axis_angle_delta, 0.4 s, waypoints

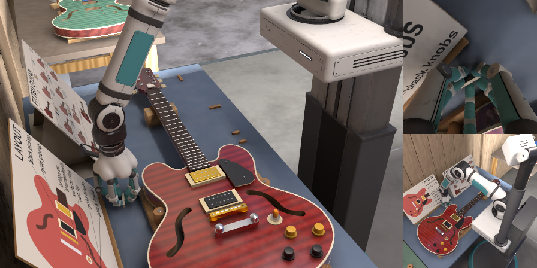R 635 65 16, 0 0 -100, -98 18 0, 21, tips 0 -17 147, 17 -6 147, 11 15 147, -11 15 147, -17 -5 147. Base. Camera 742 967 802, -29 -78 -56, -93 37 -3

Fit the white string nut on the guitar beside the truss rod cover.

position: 0.0 0.0 0.0; gripper: 1.4; thumb: 0.0 0.8 0.0; index: -0.9 0.3 0.0; middle: 0.0 -0.2 -0.1; ring: 0.1 -0.1 0.0; little: 0.9 0.3 0.0
